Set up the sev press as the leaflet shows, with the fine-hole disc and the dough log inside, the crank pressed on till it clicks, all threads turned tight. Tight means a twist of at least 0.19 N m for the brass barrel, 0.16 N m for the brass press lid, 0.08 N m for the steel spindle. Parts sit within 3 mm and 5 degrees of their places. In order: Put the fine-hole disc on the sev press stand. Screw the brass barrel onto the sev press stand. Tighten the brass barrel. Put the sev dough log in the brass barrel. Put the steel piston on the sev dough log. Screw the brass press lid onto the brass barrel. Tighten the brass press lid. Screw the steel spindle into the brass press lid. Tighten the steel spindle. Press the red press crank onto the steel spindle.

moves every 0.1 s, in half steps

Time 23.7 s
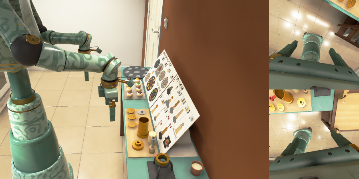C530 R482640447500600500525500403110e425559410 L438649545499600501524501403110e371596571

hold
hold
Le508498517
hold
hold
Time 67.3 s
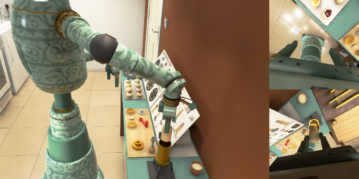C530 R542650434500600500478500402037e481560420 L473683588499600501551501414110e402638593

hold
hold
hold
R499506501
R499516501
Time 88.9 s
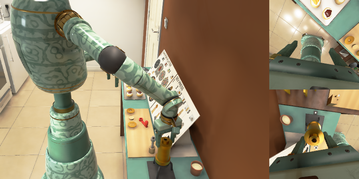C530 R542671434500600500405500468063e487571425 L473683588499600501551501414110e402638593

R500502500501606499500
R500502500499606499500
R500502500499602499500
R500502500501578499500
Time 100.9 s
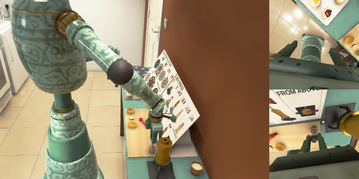C530 R533693463500600500518500402024e493586433 L473683588499600501551501414110e402638593

R500454500500496500500
R500440500500486500500
R500430497500456500500
R502426493500426500500
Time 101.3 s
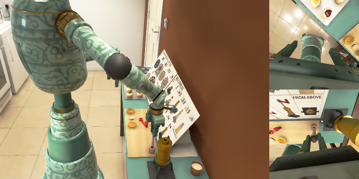C530 R533680462500600500535500406024e490578429 L473683588499600501551501414110e402638593

R503428489501408501500
R505430485501400501500
R507436480500396500500
R507440478499396501500
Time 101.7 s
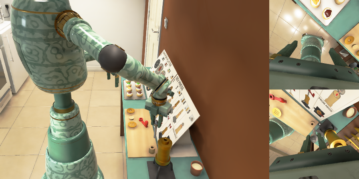C530 R535665459500600500589500455024e486569424 L473683588499600501551501414110e402638593

R507444475499396501500
R508446473500396500500
R508448471500396500500
R509450468500398500500
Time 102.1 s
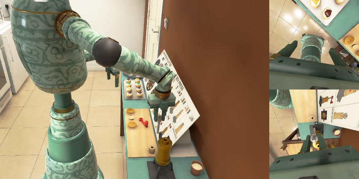C530 R536653453500600500595500532024e482562421 L473683588499600501551501414110e402638593

R510450464500398500500
R513450461500396500500
R513452455500396500500
R515456451500398500500e483492491
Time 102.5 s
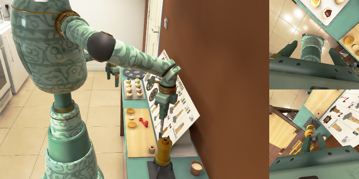C530 R539642444500600500543500590024e478557419 L473683588499600501551501414110e402638593

R516470450500410500500e489500494
R515486451500426500500e494502497
R510502466500446500500
R505514485499466499500
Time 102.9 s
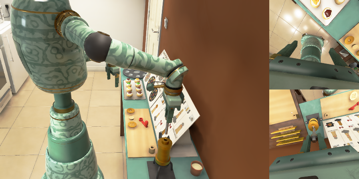C530 R542639434500600501488499599024e477558418 L473683588499600501551501414110e402638593

R500512494499482499500
hold
hold
hold
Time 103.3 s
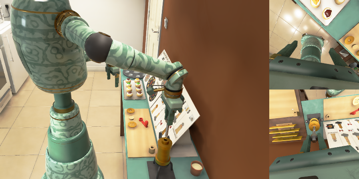C530 R542641433500600500480500598024e477558418 L473683588499600501551501414110e402638593

hold
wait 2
R499504501
R499512501
R499520501
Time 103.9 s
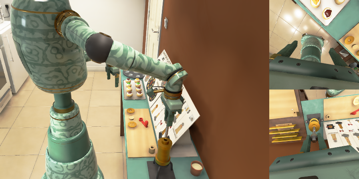C530 R542643434500600500480500598024e477558418 L473683588499600501551501414110e402638593

R499522501
R499518501
R499512499
R499506499
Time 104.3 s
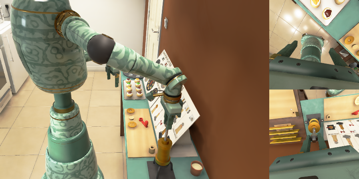C530 R542646434500600501480500598025e479560419 L473683588499600501551501414110e402638593

hold
hold
R500502500500546500500
R500502500500592500500
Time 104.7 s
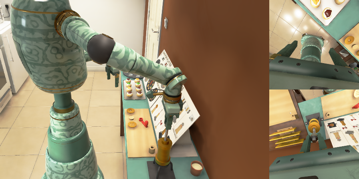C530 R542646434500600500504500600024e479559419 L473683588499600501551501414110e402638593

R500502500500608500500
R500502500500608500500
R500502500500608500500
R500502500500608500500
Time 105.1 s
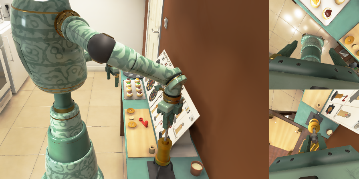C530 R542647434500600500576500565024e479559419 L473683588499600501551501414110e402638593

R500502500500608500500
R500502500500608500500
R500502500500606500500
R500502500500608500500
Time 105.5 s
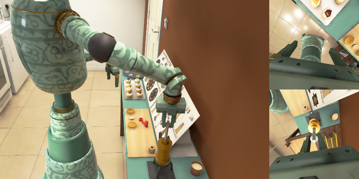C530 R542647434500600500599500489024e479559419 L473683588499600501551501414110e402638593

R500502500500608500500
R500502500500606500500
R499502501500608500500
R499502501500608500500e499504499
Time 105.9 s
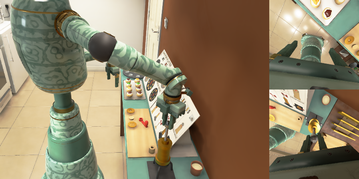C530 R542647434500600500559500419024e480558420 L473683588499600501551501414110e402638593

R500502500500606500500
R499502501500606500500
R499502501500608500500
R500502500500606500500
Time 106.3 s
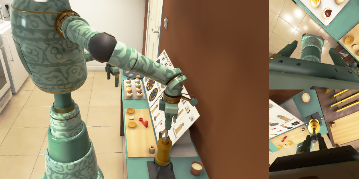C530 R542647434500600500481500402024e480558420 L473683588499600501551501414110e402638593

R499502501500606500500
R499502501500606500500
R499502501500606500500
R499502501500606500500
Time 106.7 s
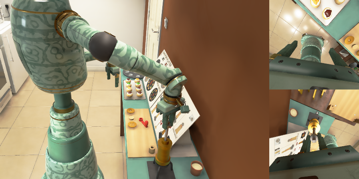C530 R542647434500600500416500446024e480558420 L473683588499600501551501414110e402638593

R499502501500608500500
R499502501500608500500
R499502501500606500500
R499502501500602500500e499504499
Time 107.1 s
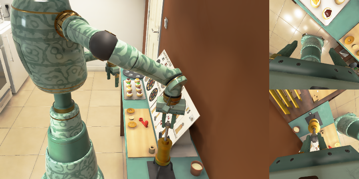C530 R542647434500600500403500525024e480557420 L473683588499600501551501414110e402638593

R499502501500580500500
R500502500500552500511
R499502501500526500500
hold
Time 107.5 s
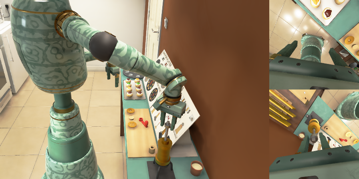C530 R542648434500600500417500556035e480558420 L473683588499600501551501414110e402638593

R500500500
R500498500500492500500
R500498500500456500500
R500498500500418500500
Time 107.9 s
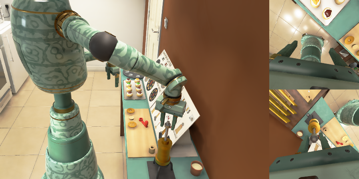C530 R542648434500600500406500535035e480558420 L473683588499600501551501414110e402638593

R500500500500402500500
R499500501500400500500
R499500501500400500500
R499498499500400500500
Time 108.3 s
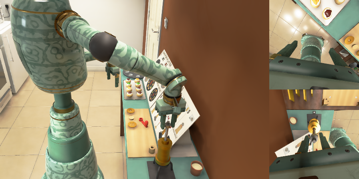C530 R542648434500600500408500460035e480558420 L473683588499600501551501414110e402638593

R500498500500398500500
R500500500500398500500
R499500501500400500500
R499498501500398500500
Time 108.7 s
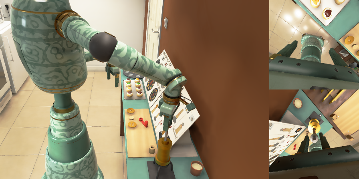C530 R542648434500600500463500407035e480558420 L473683588499600501551501414110e402638593

R500498500500398500500
R499500499500400500500
R499500499500400500500
R500500500500400500500
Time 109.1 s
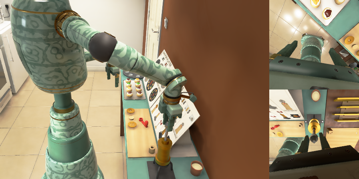C530 R542648433500600501538501408035e480558420 L473683588499600501551501414110e402638593

R499500501500398500500
R499498501500398500500
R500498500499400499500
R500498500499400499500e500508497
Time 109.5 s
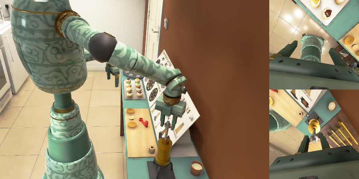C530 R542648434500600500592500462035e480558420 L473683588499600501551501414110e402638593

R500500500500400500500
R500500500500400500500
R497500500500400500500
R499498501500400500500
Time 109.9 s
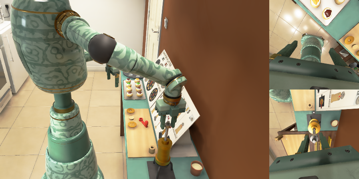C530 R542648434500600501593500537035e480559419 L473683588499600501551501414110e402638593

R500498500499400499500
R500500500499398499500
R500500500500398500500
R499500501500400500500
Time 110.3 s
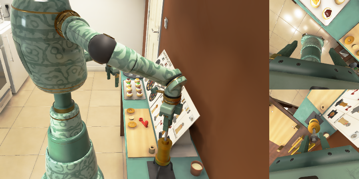C530 R542648434500600500540500592035e480559419 L473683588499600501551501414110e402638593

R499498501500400500500
R500498500500404500500
R500500500500426500500
R500500500500450500500
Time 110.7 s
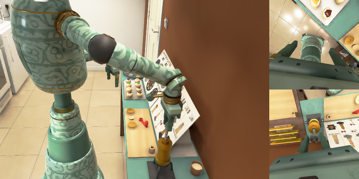C530 R542648434500600500478500597035e480560419 L473683588499600501551501414110e402638593

R500498500500474500500
hold
hold
R497500500500500500480
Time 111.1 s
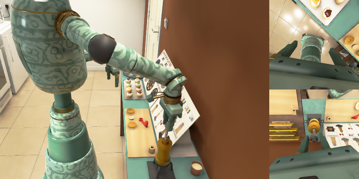C530 R542648434500600500470500596035e480560419 L473683588499600501551501414110e402638593

hold
hold
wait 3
R500500500500544500500
R500500500500588500500
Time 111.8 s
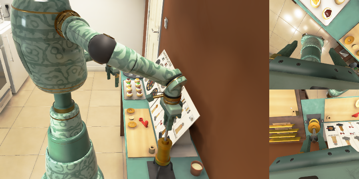C530 R542648434500600500484500599024e480559419 L473683588499600501551501414110e402638593

R499500501500600500500
R500500500500600500500
R500500500500600500500e497504497
R499500501500602500500
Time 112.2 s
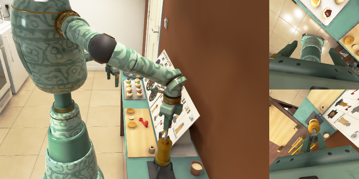C530 R542648434500600500557500582024e479560419 L473683588499600501551501414110e402638593

R500500500500602500500
R500500500500602500500
R499500501500600500500
R499500501500600500500
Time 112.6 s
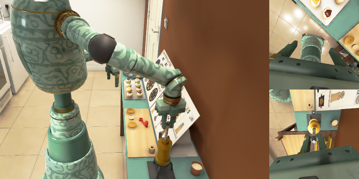C530 R542648434500600500598500518024e480559419 L473683588499600501551501414110e402638593

R500500500500600500500
R500500500500602500500
R500500500500602500500
R499498501500602500500
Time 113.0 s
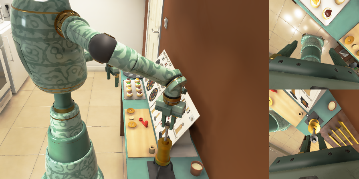C530 R542648434500600500583500444024e480559420 L473683588499600501551501414110e402638593

R499498501500602500500
R500498500500600500500
R500498500500600500500
R499498501500602500500
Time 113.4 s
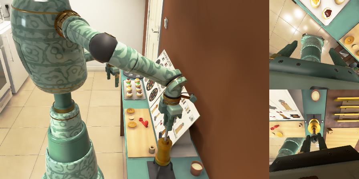C530 R542648434500600500520500402024e480559420 L473683588499600501551501414110e402638593

R499498501500602500500
R499498501500600500500e497504497
R499498501500600500500
R500498500500600500500
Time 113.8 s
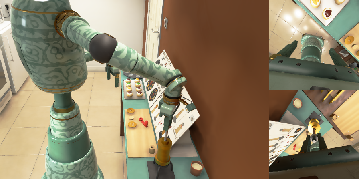C530 R542648434500600500445500416024e480559420 L473683588499600501551501414110e402638593

R499498501500602500500
R499498501500602500500
R499498501500602500500
R499498501500600500500
